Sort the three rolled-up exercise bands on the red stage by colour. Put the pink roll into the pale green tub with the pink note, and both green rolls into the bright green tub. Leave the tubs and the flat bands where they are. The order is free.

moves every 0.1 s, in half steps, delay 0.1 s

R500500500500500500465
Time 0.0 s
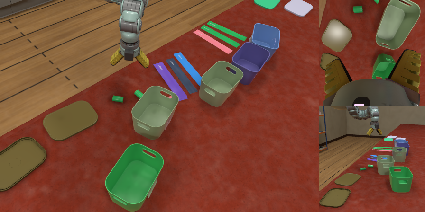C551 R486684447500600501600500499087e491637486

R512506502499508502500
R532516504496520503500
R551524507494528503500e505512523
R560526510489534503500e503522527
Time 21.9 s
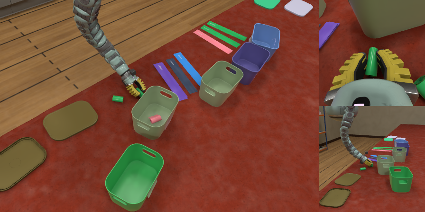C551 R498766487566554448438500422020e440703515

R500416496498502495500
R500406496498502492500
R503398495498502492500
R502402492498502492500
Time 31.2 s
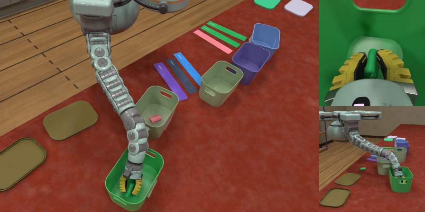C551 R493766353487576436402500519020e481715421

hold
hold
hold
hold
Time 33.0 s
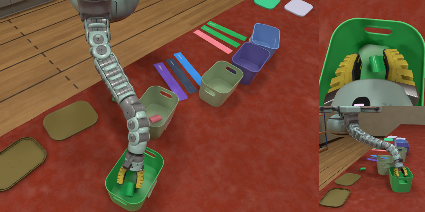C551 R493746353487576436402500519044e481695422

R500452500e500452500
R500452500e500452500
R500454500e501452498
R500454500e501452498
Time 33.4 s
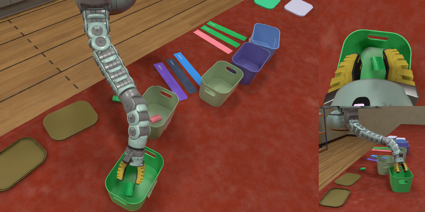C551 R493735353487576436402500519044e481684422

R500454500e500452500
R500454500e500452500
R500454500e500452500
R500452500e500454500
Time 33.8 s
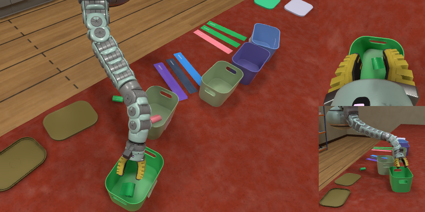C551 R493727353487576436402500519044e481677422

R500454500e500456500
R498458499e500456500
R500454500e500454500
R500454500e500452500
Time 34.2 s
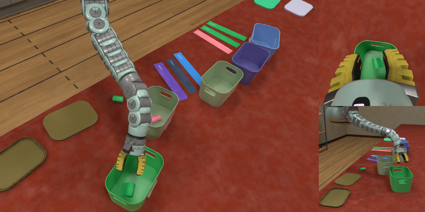C551 R493716353487576436402500519044e481665422

R500454500e500452500
R500454500e500452500
R500456500e501454498
R500464500e502456496
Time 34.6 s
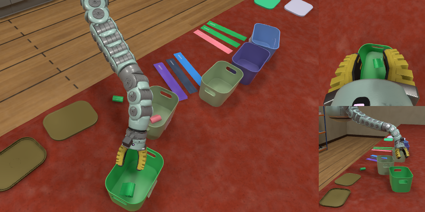C551 R493707353487576436402500519044e481657422

R500474500e504462497
R499484502e501478498
Re498492499
hold
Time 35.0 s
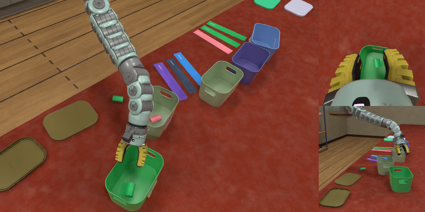C551 R493702353487576436402500519044e481650421

hold
hold
hold
R476522498495494502514
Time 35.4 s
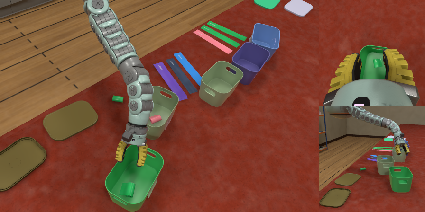C551 R493702353487576436402500519044e481650421

R451546498487486502500
R425568507482480504500
R424570513478476506500
R420574525477474508500
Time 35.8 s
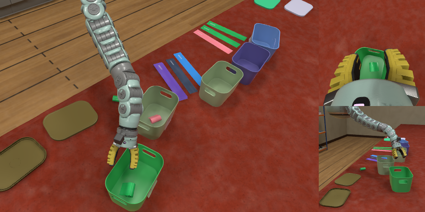C551 R483711353493569428400499509056e470667429

R427570533479472509500
R444554535485474507500
R463538534490480506500
R474528531491482504500e475526537
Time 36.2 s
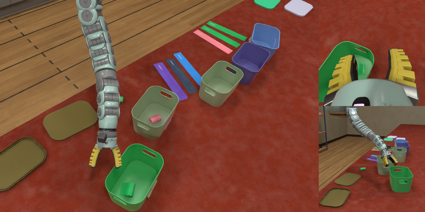C551 R469724359503560420401493491059e460679441

R476530532493484505500
R477528529495486504500
R488522526498488504500
R496514520498490504500
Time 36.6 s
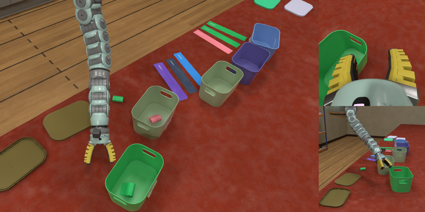C551 R464729365508557418402490483059e456681445

R495512518499492502500
R494506515497492501500
R493504512496490503500
R493504512496490503500
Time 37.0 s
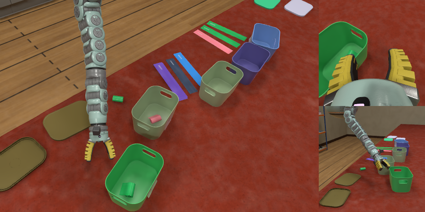C551 R463732369512556418403488478059e452680447

R492510518497492501500
R492510518497492501500
R493514530499488502500
R492522548498482504500e437510523
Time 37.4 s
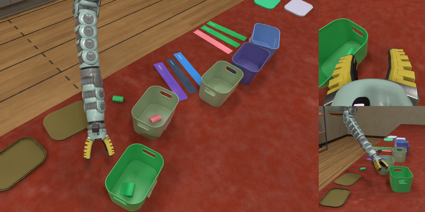C551 R462733372516553417405486473059e445680448

R490528563495478504500e430512528
R492532578498474504500e430508528
R496532591499470502500e429500525
R499532602501466503500
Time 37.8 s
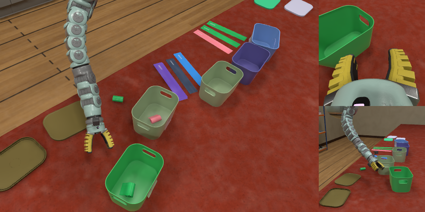C551 R460739387528553420411482457059e429682454

R503534607501466503500
R510530603502466501500
R521528603503468499500e468512528
R529524600502468496500e478518540
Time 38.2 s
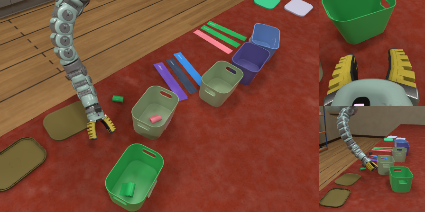C551 R462746408546554429424481437059e419683460

R536524604502470496500e485522544
R533522602505472496500e488522551
R533522602505472496500e491522559
R529520605506472494500e492520557
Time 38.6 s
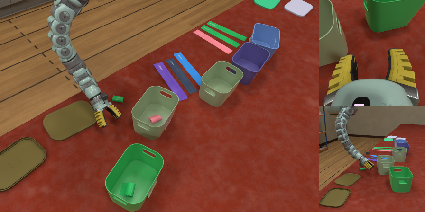C551 R468750430560554441438485423059e417688471

R524520607507470495500e490516543
R514520608507470495500e489510528
R507520609507472495500e491510520
R496520607510472494500
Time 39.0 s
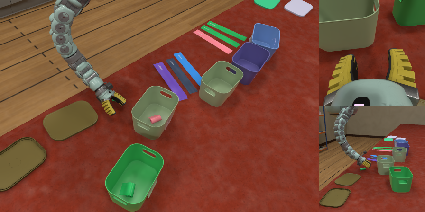C551 R473754452573553456454490412059e415691479

R485520606512472495500
R476518594509474496500
R473516579508476498500
R478510552506482497500
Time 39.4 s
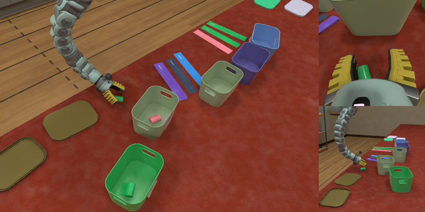C551 R471757471581552472469497405059e414692482

R489504524
hold
R500502500
hold
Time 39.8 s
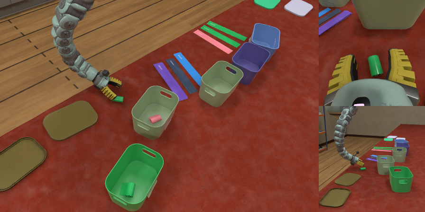C551 R469758478583551480476500403059e413692482

R501512498501500503500
R502530496
R505544496502500505500
R505546496
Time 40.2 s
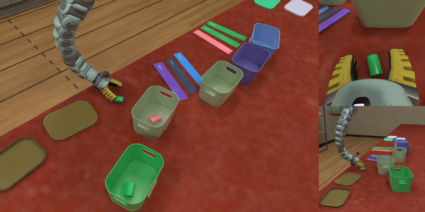C551 R469761477583552480476500403059e416694483

R505538496500502504500
R501530498
R501518498
R501508498501500503500
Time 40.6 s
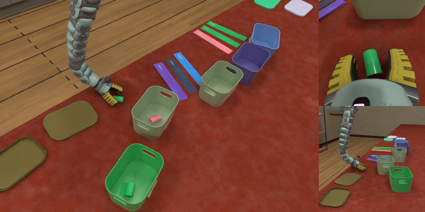C551 R469769476582554480476500403059e427699487

hold
R496500498
R501502503500500500460
R502500501500500500460
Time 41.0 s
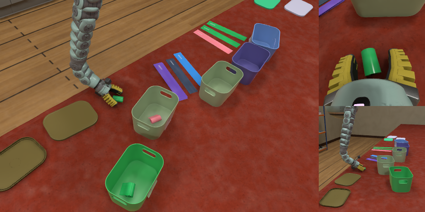C551 R469770476581555480476500403059e428700488

R500500500500500500460
R498500499500500500460
hold
hold
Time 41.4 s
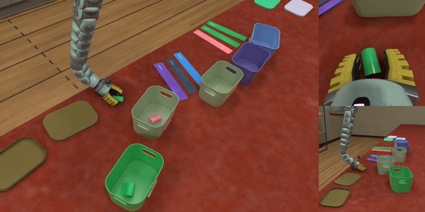C551 R470770476581555480476500403039e429700488

hold
hold
hold
hold
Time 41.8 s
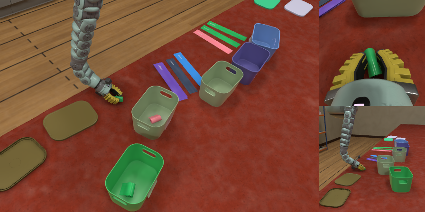C551 R470770476581555480476500403020e429700488

R498500499
hold
hold
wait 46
R501500498e500502512
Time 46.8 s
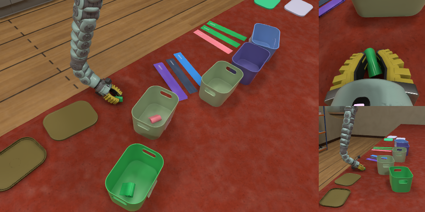C551 R470770476581555480476500403020e428700488

Re500502512
Re499502511
R500502500500500500500e499502506
Re500502504
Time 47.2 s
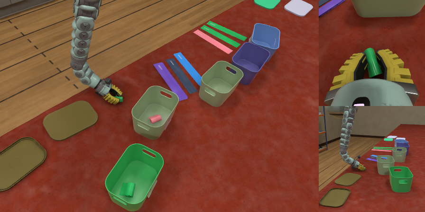C551 R470770476581555480476500403020e428700490

hold
hold
hold
R500494496e484494509
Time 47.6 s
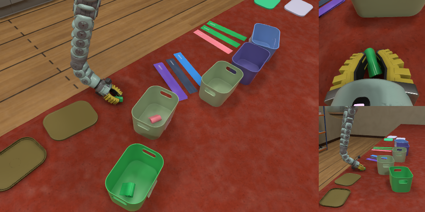C551 R470770476581555480476500403020e428700490

R500484496e461486513
R497476494
R496474498
R501478498
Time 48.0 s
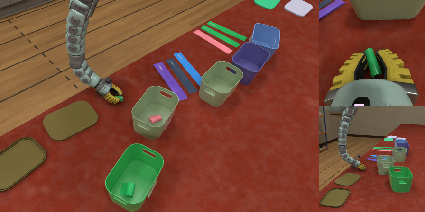C551 R469768475581555480476500403020e422698492

R501478498
R506474476496508500500
R517466441491518500500
R524464411488526500500
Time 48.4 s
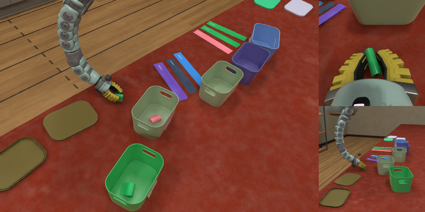C551 R470762472580555476472498404020e416694492

R518466396490528501500
R505470391490530501500
R493474389491530504500
R487476390491530504500
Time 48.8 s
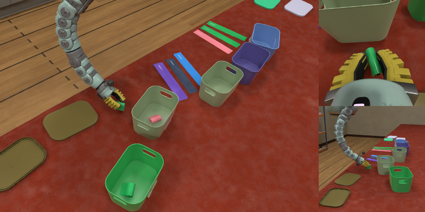C551 R473756454574554459457492410020e418693489

R481478389493530505500
R475478391493530505500
R469478390495530504500
R468476391495532504500
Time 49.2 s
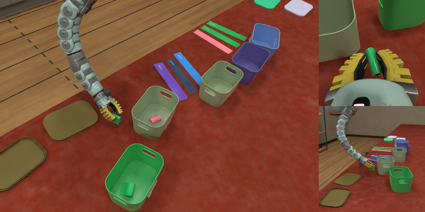C551 R469750428560553441438485423020e421691480

R471472391496532503500
R475472393499532502500
R477472392497534501500
R483468390498536499500
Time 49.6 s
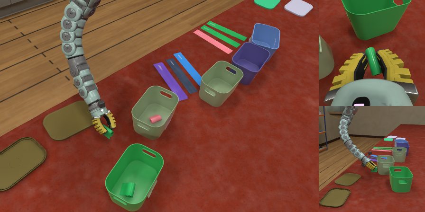C551 R464744406546553429423483438020e427690470

R488466393501536498500
R498458392504536497500
R507456396506538497500
R516450399507538495500
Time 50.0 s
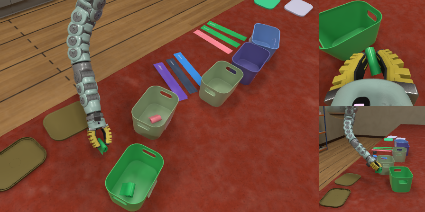C551 R462738386530553421411485457020e435688460

R526442403508536493500e581468428
R534432414508530493500
R539422428508522498500
R543416446509514500500
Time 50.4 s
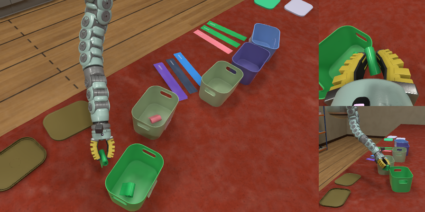C551 R467726367513556418403491479020e450681447

R550410454511506501500e555428453
R549406461510500503500e551426457
R551404466508498502500
R550402471507494504500
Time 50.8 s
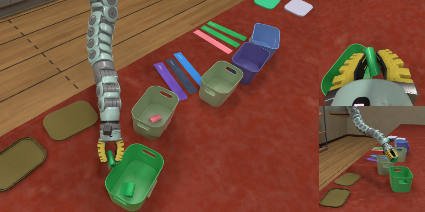C551 R476708357507562422402491484020e461668437

R554400472507492504500
R550402475506492506500
R548404479506492506500
R546408482504492505500
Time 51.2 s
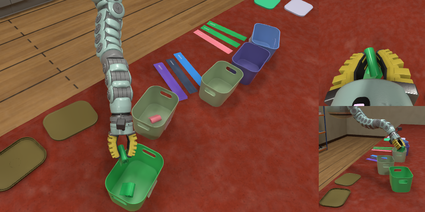C551 R487687351509566425403489479020e470654430

R542420486504492505500e541438479
R529446493503494504500e525462484
Re509486491
R501496498
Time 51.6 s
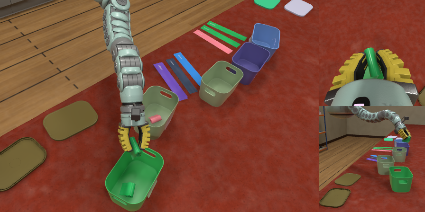C551 R495670348511568428405487473020e479641425

hold
R500498500500500500500
hold
R500504500
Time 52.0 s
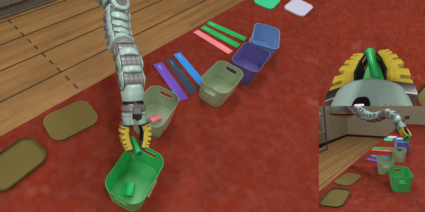C551 R495670348511569428405487473020e479641425

R501512498e501512498
R500522500e500524500
R499532502e500534500
R502540501e500540500
